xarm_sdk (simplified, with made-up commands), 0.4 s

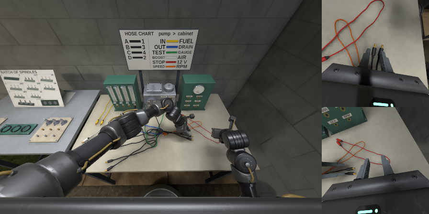R 453 -341 141, 62 -18 -76, -18 -98 8, 33. L 491 -189 55, -14 -56 -82, -97 23 1, 28. Base. Head 0 48. Camera 129 0 718, 67 0 -74, 0 -100 0
right.set_servo_cartesian([453.3, -341.4, 140.9, 173.9, -39.7, -6.5])
right.set_gripper_position(257)
left.set_servo_cartesian([490.6, -188.5, 54.7, 179.2, -35.1, -102.8])
left.set_gripper_position(219)
base.move(0.0, 0.0, 0.0)
head.move(0.1, 48.0)

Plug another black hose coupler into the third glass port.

right.set_servo_cartesian([453.3, -341.5, 140.9, 173.9, -39.7, -6.5])
left.set_servo_cartesian([493.3, -194.3, 22.4, 179.2, -35.1, -102.3])
left.set_gripper_position(157)
